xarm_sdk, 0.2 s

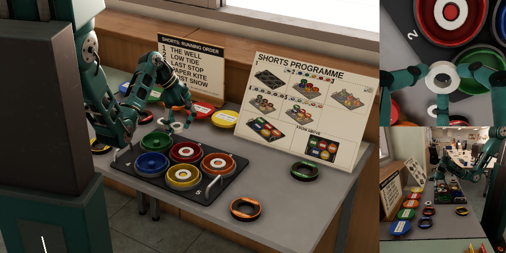R 471 -125 79, 1 0 -100, -23 97 0, 44, tips 0 -31 152, 26 15 152, -26 15 152. Base. Camera -874 -559 954, 81 24 -53, 26 -96 -2
arm.set_servo_cartesian([470.9, -125.2, 79.0, -179.9, 0.5, -166.6])
arm.set_gripper_position(255)
arm.move_thumb(0.0, -30.9, 151.9)
arm.move_index(26.4, 15.3, 151.9)
arm.move_middle(-26.1, 15.0, 152.1)
base.move(0.0, 0.0, 0.0)

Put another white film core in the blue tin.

arm.set_servo_cartesian([412.9, -110.2, 78.9, -180.2, 0.2, -165.5])
arm.set_gripper_position(172)
arm.move_thumb(0.0, -21.9, 148.9)
arm.move_index(13.2, 7.7, 146.7)
arm.move_middle(-12.7, 7.4, 146.9)
